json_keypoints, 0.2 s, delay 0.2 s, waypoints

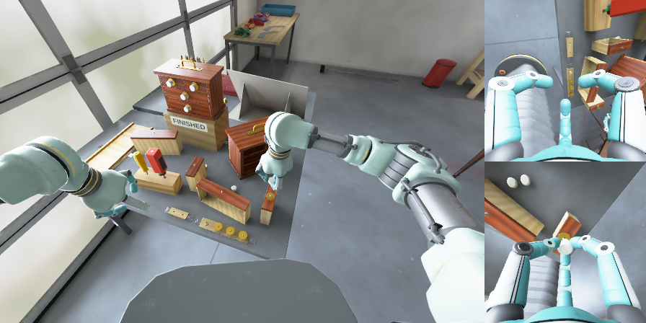R 502 -134 979, 10 0 -99, -35 -93 -4, 17, tips 0 -16 145, 15 9 145, -14 9 145. L 403 265 1050, 28 -14 -95, 96 7 28, 43, tips 0 30 133, 25 -15 132, -26 -15 133. Base. Head -4 47. Camera 105 -5 1511, 68 -5 -73, -7 -100 0
{"right": {"points": [489.5, -134.1, 1098.3, 508.6, -117.0, 979.6, 495.5, -151.6, 978.3], "thumb": [0.0, -16.3, 145.1], "index": [14.5, 8.6, 145.2], "middle": [-14.0, 8.6, 145.3]}, "left": {"points": [369.3, 282.0, 1163.6, 433.6, 267.4, 1058.5, 372.9, 263.1, 1041.0], "thumb": [0.0, 30.0, 132.6], "index": [25.3, -14.7, 132.4], "middle": [-25.9, -14.6, 133.0]}, "base": [0.0, 0.0, 0.000], "head": [-0.070, 0.820]}

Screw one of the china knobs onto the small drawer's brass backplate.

{"right": {"points": [485.8, -134.3, 1073.1, 490.0, -114.7, 953.1, 480.9, -154.0, 953.1], "thumb": [0.0, 10.4, 128.1], "index": [-18.5, -11.3, 117.2], "middle": [19.0, -10.5, 116.9]}, "left": {"points": [370.6, 282.6, 1163.4, 434.1, 268.3, 1057.8, 373.5, 264.0, 1040.8], "thumb": [0.0, 30.2, 132.6], "index": [25.5, -15.0, 133.1], "middle": [-26.0, -14.7, 132.9]}, "base": [0.1, 0.2, 0.000], "head": [-0.071, 0.820]}
